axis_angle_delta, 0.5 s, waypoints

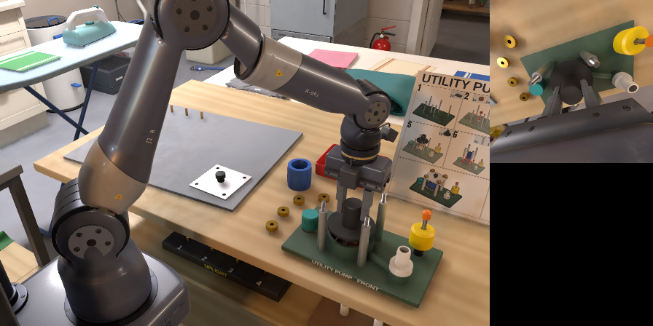R 414 -312 103, 0 0 -100, -4 -100 0, 37. Base. Camera -275 -528 651, 70 47 -53, 54 -84 -4

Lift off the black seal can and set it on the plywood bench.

position: 0.0 -0.9 9.6; rotation: -0.86 0.50 0.09 0.3; gripper: 2.7
base: 0.0 0.0 0.0
